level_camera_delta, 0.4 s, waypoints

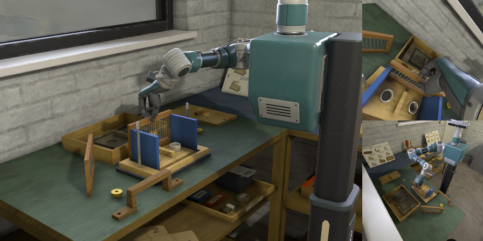R -108 481 1417, -1 100 1, -78 -2 62, 7, tips 15 35 124, 23 57 125, 6 57 125, -10 43 56, -22 41 51. Base. Camera 1486, 0 33 94, 100 1 0

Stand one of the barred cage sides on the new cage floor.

R498508500499500498493t502523491i498487495m499488494r500500500l500500500 B499500500
